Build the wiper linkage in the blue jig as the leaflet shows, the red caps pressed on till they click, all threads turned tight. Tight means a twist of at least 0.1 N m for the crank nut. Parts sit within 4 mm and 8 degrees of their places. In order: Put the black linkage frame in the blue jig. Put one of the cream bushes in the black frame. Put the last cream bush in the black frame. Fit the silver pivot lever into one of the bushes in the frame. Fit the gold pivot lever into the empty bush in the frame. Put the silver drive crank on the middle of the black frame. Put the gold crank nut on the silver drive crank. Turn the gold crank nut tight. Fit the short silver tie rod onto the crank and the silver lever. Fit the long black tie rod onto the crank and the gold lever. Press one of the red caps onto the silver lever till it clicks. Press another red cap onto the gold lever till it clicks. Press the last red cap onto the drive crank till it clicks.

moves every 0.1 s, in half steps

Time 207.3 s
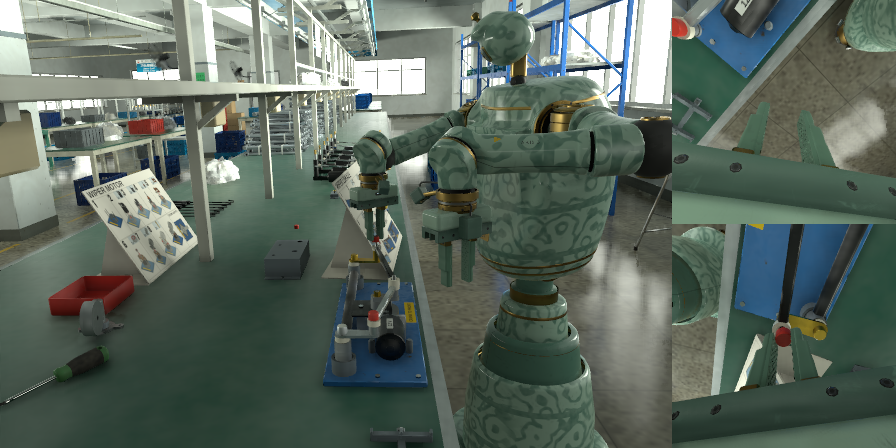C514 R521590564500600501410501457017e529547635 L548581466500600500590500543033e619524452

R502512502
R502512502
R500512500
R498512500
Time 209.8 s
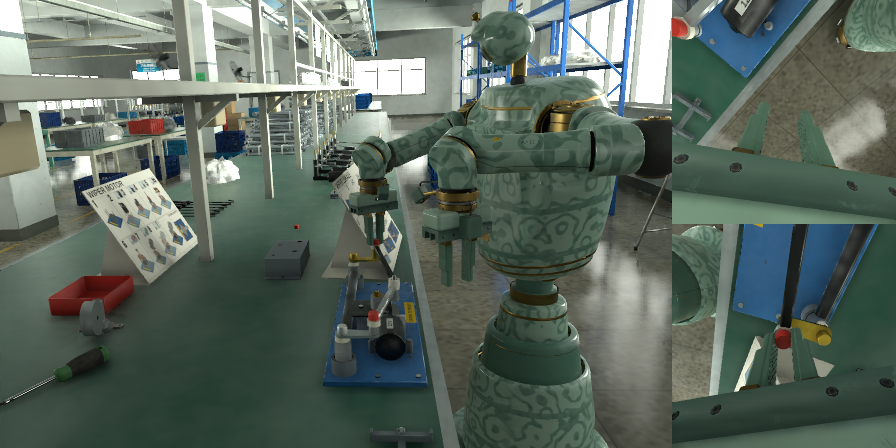C514 R520593565501600501410502457017e530549635 L548580466500600500590500543033e619524452

R488500501
hold
R500502502
R504504500500500504516
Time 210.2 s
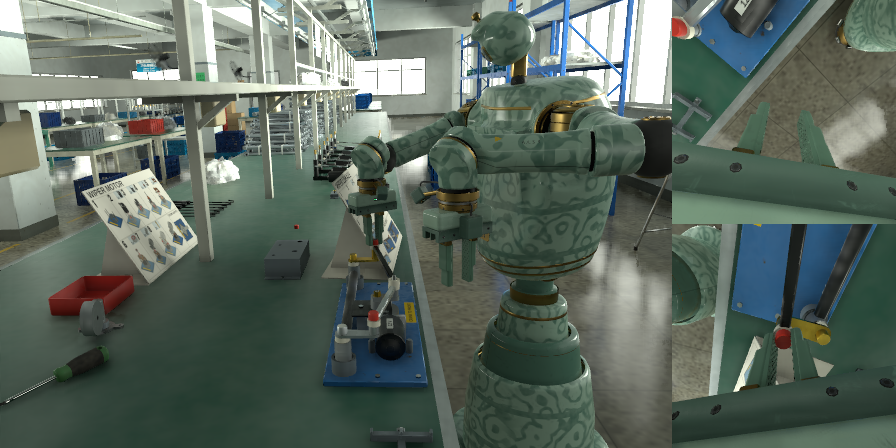C514 R520593565501600501410501457017e530549635 L548581466500600500590500543033e619524452

R504504500
hold
hold
R502494500
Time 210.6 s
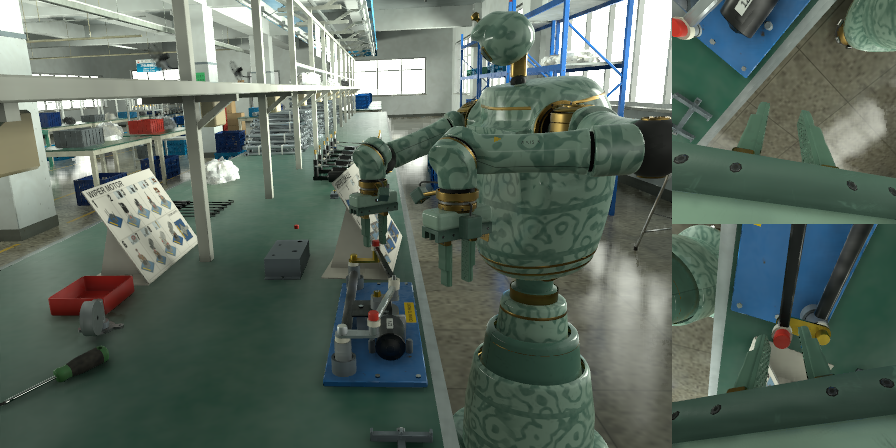C514 R520594564500600501410501457033e530549635 L548581466500600500590500543033e619524452

R502462500e494478497
R502424500500500500505e486450497
R502394500e480422496
R502390500
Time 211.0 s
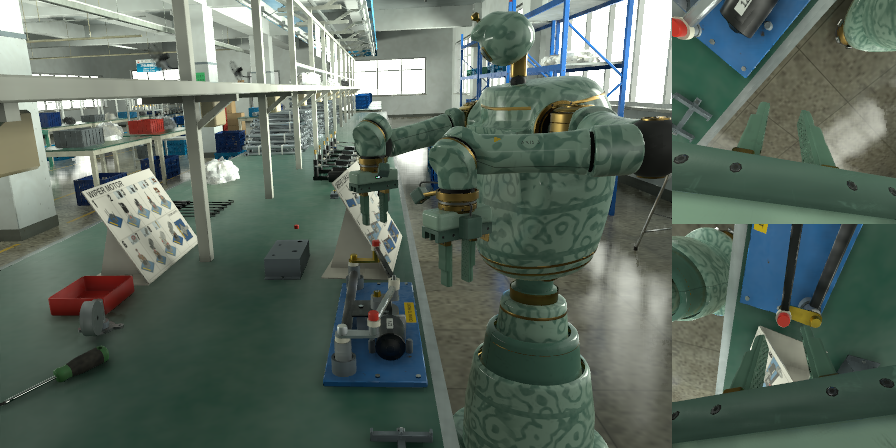C514 R520577564500600501410500457038e527540635 L548581466500600500590500543033e619524452

R502428500
R502474500
hold
R500500502
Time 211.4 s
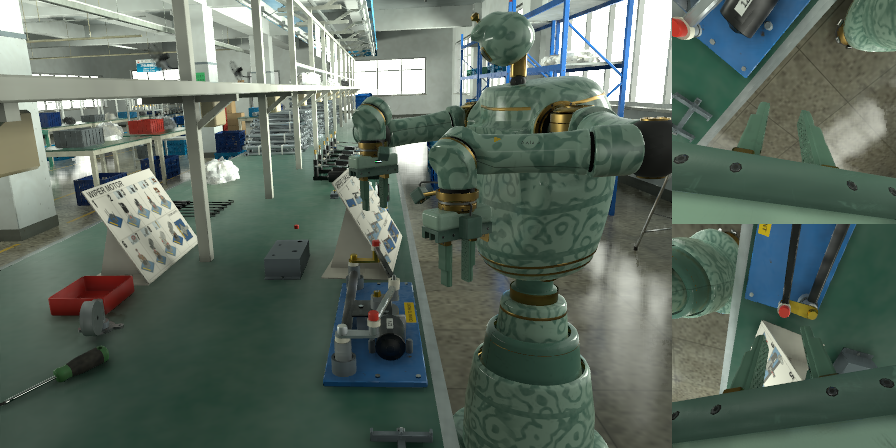C514 R520571564500600501410501457038e526532635 L548581466500600500590500543033e619524452

B500500501
B503496507
B509490519
B515483532
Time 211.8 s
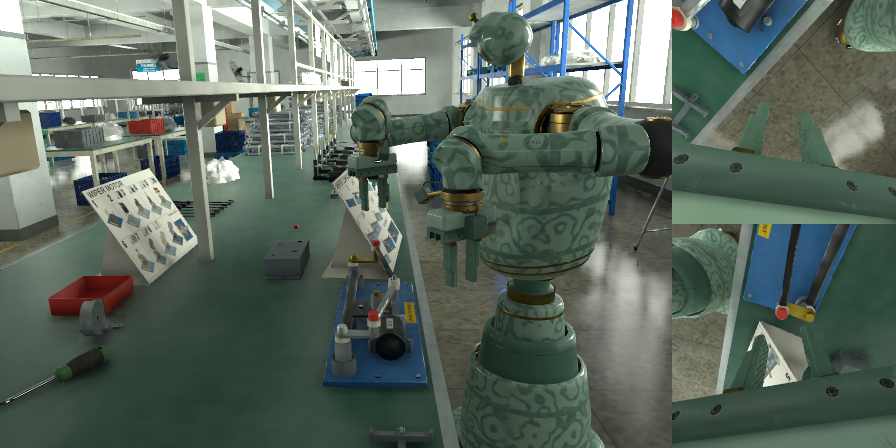C514 R519571563500600501411500454038e523532634 L550580465500600500588500547033e621524454

B519477542
B522474548
B523473551
B523474549
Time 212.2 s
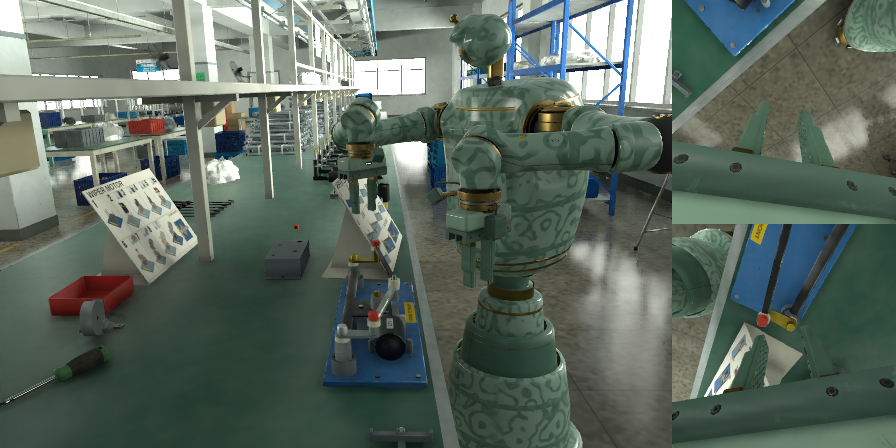C514 R513571556500600501419501442038e508532627 L558581464500600500581500559033e629524462

B520477543
B515482533
B509489521
hold
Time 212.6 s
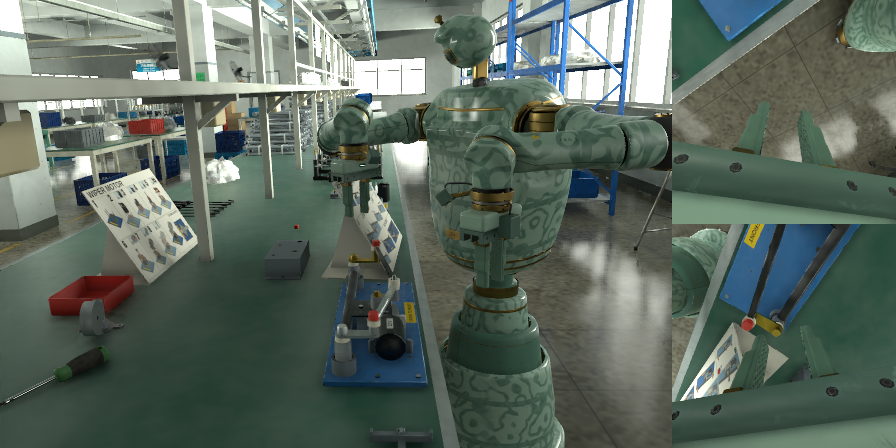C514 R509571552500600501424501435038e497532621 L562580463500600500576500565033e634524469

hold
hold
hold
hold
